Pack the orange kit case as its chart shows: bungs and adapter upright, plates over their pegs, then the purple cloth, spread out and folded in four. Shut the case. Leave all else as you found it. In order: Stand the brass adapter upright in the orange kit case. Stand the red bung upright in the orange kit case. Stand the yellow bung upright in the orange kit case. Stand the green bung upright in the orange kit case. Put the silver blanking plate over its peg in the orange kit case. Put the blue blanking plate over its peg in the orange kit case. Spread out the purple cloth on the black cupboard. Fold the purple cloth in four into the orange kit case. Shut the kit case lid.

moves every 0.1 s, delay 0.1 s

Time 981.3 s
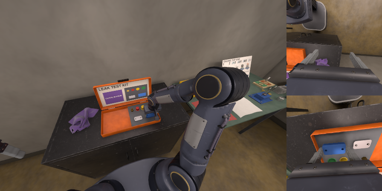C545 R514653353495598521403501474074e548539298 L379598268500600500404500472105e418545201

R500499500
hold
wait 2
R501499499500500501500
R501499499499499501500
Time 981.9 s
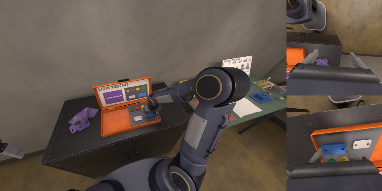C545 R514652353495598520403501474073e549539297 L379598268500600500404500472105e418545201

R502498498499498501500
R502498499500498501500
R503499499
R502501499
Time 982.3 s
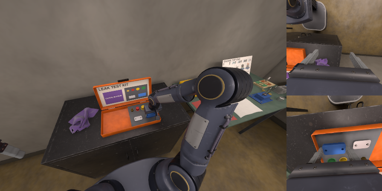C545 R514652352494598519404499472073e550539297 L379598268500600500404500472105e418545200

R501503499
R501505499
R501505499
R501506498
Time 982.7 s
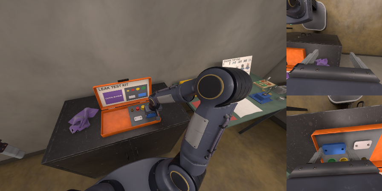C545 R514653353493598520404499472073e550539297 L379598268500600500404500472105e418545200

R501505498
R501505498
R501504498
R501503498
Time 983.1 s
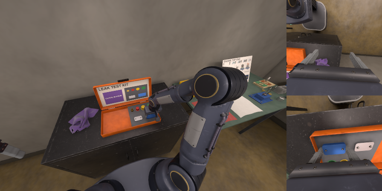C545 R514656353493598520404499472073e548539299 L379598268500600500404500472105e418545200

hold
hold
R501499499500500500500
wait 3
R501500499500500500510
